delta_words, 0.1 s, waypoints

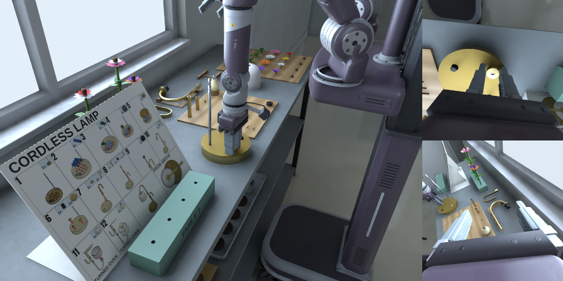R 0 299 1394, -63 49 -61, -69 1 72, 94. L 65 575 841, 0 100 0, -51 0 -86, 30. Base. Camera 1421, 0 55 84, 100 0 0

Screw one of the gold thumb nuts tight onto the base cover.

R right 0 tipaway 0 L right 1 ccw 14 B500500500
